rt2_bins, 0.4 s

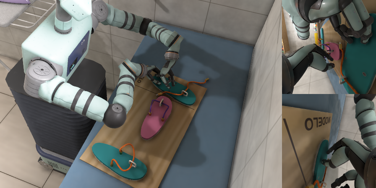R 477 142 831, 77 -1 -64, 1 100 0, 12, tips 12 21 104, 13 55 105, 6 36 61. L 540 90 875, 56 -34 -76, 47 88 -4, 0, tips 10 -30 104, 16 -49 107, 6 -36 61. Base. Camera 683 -774 1874, -20 60 -78, 94 35 3

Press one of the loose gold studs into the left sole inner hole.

0 128 128 128 128 128 128 210 128 128 128 128 128 128 128 128 128 126 128 126 126 175 156 221 129 128 128 127 128 127 128 128 128 128 128 128
